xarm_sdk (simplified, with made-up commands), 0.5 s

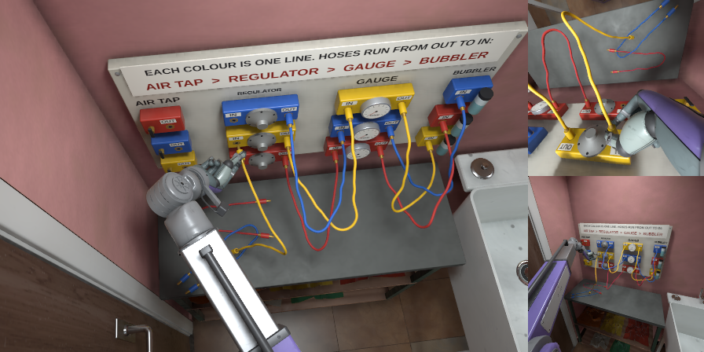R 774 76 341, 59 -80 -13, 2 18 -98, 0, tips 17 35 122, 17 59 122, 7 33 70, -8 29 64, -17 31 56. Base. Camera 327 128 1277, 38 -9 -92, -24 -97 0
arm.set_servo_cartesian([773.8, 75.5, 340.9, -97.6, 6.7, -144.6])
arm.set_gripper_position(0)
arm.move_thumb(16.6, 35.0, 122.2)
arm.move_index(17.0, 59.0, 121.7)
arm.move_middle(6.7, 32.8, 70.0)
arm.move_ring(-7.5, 28.7, 63.8)
arm.move_little(-16.9, 30.8, 56.0)
base.move(0.0, 0.0, 0.0)

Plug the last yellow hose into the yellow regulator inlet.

arm.set_servo_cartesian([780.3, 74.5, 330.8, -97.6, 6.7, -144.6])
arm.set_gripper_position(5)
arm.move_thumb(17.2, 49.8, 116.4)
arm.move_index(18.9, 44.2, 116.9)
arm.move_middle(6.7, 32.9, 69.9)
arm.move_ring(-7.7, 28.8, 62.9)
arm.move_little(-16.8, 31.0, 57.0)
base.move(-0.1, 0.0, 0.0)
